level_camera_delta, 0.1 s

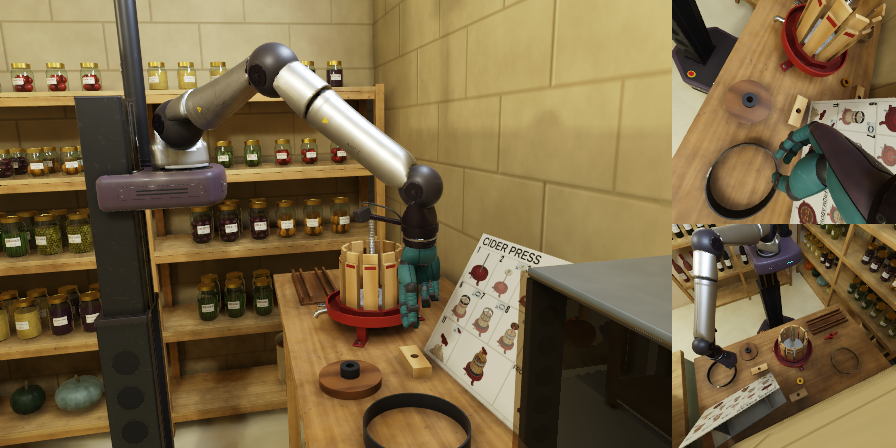R 125 343 805, -4 85 -53, 6 53 85, 18, tips 15 30 124, 23 63 125, 6 63 125, -10 40 66, -21 39 60. Base. Camera 515, -1 20 98, 100 3 0

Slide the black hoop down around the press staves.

R500529500500500500499t500500500i501500501m500500500r500500500l500500500
